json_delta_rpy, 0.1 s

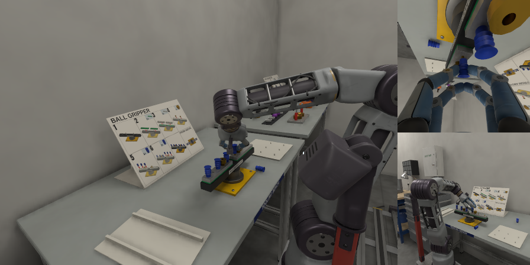R 605 -65 136, 28 -66 -69, 92 39 0, 10, tips 19 -13 145, 18 13 145, -18 5 142, -18 -5 142. Base. Camera 254 590 424, 59 -75 -30, -80 -60 -8

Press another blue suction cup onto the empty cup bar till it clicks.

{"arm": {"position": {"x": -0.2, "y": -0.2, "z": -2.2}, "grip": 0.00}}
